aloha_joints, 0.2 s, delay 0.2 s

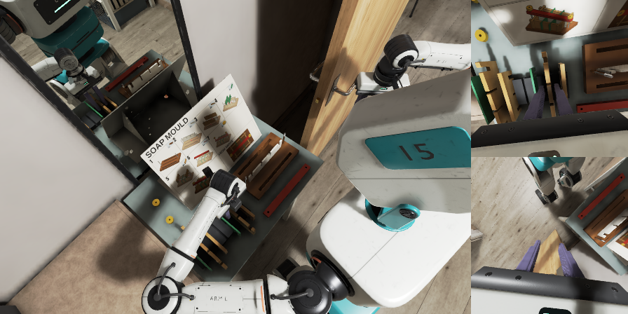R joints 134 72 -103 128 -62 104 -78, 305 -295 1086, 0 0 -100, 70 71 0, 48. L joints 83 56 -86 123 -95 91 78, 376 218 905, 0 0 -100, 19 -98 0, 26. Torso joints 361. Base. Camera 114 339 1856, 39 -25 -89, -62 -78 -5
[1.447, 0.970, -1.505, 2.141, -1.651, 1.581, 1.363, 0.20, 2.335, 1.252, -1.803, 2.226, -1.074, 1.818, -1.353, 0.37, 0.361, 0.000, 0.000, 0.000]

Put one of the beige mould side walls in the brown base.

[1.431, 0.968, -1.531, 2.138, -1.681, 1.551, 1.364, 0.00, 2.335, 1.253, -1.804, 2.228, -1.075, 1.817, -1.353, 0.37, 0.362, 0.000, 0.000, 0.000]
